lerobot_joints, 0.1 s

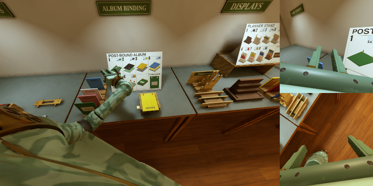R joints 53 120 -22 132 -99 93 11, 305 -433 421, 42 -10 -90, -21 -98 1, 110. L joints 16 20 -15 101 75 107 18, 473 458 227, 32 94 7, 89 -28 -35, 28. Torso joints 416. Base. Head 26 49. Camera 112 33 590, 59 28 -75, 43 -90 0
{"right_j1.pos": 52.6, "right_j2.pos": 119.8, "right_j3.pos": -22.1, "right_j4.pos": 132.2, "right_j5.pos": -99.4, "right_j6.pos": 93.1, "right_j7.pos": 11.1, "right_grip.pos": 100, "left_j1.pos": 15.9, "left_j2.pos": 19.8, "left_j3.pos": -14.8, "left_j4.pos": 101.4, "left_j5.pos": 75.2, "left_j6.pos": 107.3, "left_j7.pos": 17.9, "left_grip.pos": 25, "t1.pos": 416.0, "forward.pos": 0.0, "left.pos": 0.0, "turn_left.pos": 0.0, "pan.pos": 25.5, "tilt.pos": 48.7}

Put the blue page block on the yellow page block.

{"right_j1.pos": 52.5, "right_j2.pos": 119.8, "right_j3.pos": -22.1, "right_j4.pos": 132.1, "right_j5.pos": -99.5, "right_j6.pos": 93.1, "right_j7.pos": 11.1, "right_grip.pos": 100, "left_j1.pos": 20.4, "left_j2.pos": 16.1, "left_j3.pos": -10.7, "left_j4.pos": 96.2, "left_j5.pos": 72.8, "left_j6.pos": 111.6, "left_j7.pos": 18.0, "left_grip.pos": 25, "t1.pos": 416.0, "forward.pos": 0.0, "left.pos": -0.1, "turn_left.pos": 0.0, "pan.pos": 25.5, "tilt.pos": 48.7}
